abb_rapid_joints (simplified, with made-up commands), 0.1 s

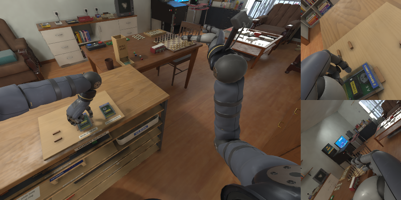R joints 33 26 6 135 1 -79 103, 553 -337 389, 95 32 -1, 32 -94 10, 96, tips 15 -12 123, 21 106 124, 4 106 125, -13 107 122, -28 104 102. L joints 93 16 -110 69 88 -108 162, 574 178 43, 1 0 -100, 34 -94 0, 41, tips 15 -8 124, 15 -86 125, 6 -43 72, -10 -40 62, -22 -40 57. Torso joints 645. Base. Camera 129 -25 530, 68 -22 -70, -30 -95 0
T_ROB_R: MoveAbsJ [32.6,26.3,5.9,135.3,0.8,-79.2,103.2], v10, fine, tool0;
T_ROB_R: g_MoveTo 96.0;
T_ROB_R: Set_thumb [14.9,-12.0,123.1];
T_ROB_R: Set_index [21.1,105.6,124.2];
T_ROB_R: Set_middle [3.9,106.3,125.3];
T_ROB_R: Set_ring [-12.5,106.7,121.6];
T_ROB_R: Set_little [-28.1,104.4,102.2];
T_ROB_L: MoveAbsJ [93.0,15.7,-110.3,69.4,87.9,-107.8,161.6], v10, fine, tool0;
T_ROB_L: g_MoveTo 41.0;
T_ROB_L: Set_thumb [15.4,-8.5,124.3];
T_ROB_L: Set_index [14.9,-85.8,125.4];
T_ROB_L: Set_middle [6.3,-43.1,71.6];
T_ROB_L: Set_ring [-10.1,-40.3,62.2];
T_ROB_L: Set_little [-21.5,-39.7,56.9];
Set_torso [645.5];
Set_base [0.0,0.0,0.0];

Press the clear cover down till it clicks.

T_ROB_R: MoveAbsJ [32.7,26.3,5.8,135.2,0.8,-79.3,103.2], v10, fine, tool0;
T_ROB_L: MoveAbsJ [95.6,15.0,-112.5,69.5,90.8,-107.2,161.4], v150, fine, tool0;
T_ROB_L: g_MoveTo 40.9;
T_ROB_L: Set_thumb [15.2,-8.8,124.3];
T_ROB_L: Set_index [14.8,-85.5,125.4];
T_ROB_L: Set_middle [6.3,-43.4,73.5];
T_ROB_L: Set_ring [-10.1,-40.3,63.5];
T_ROB_L: Set_little [-21.5,-39.7,58.9];
Set_torso [644.6];
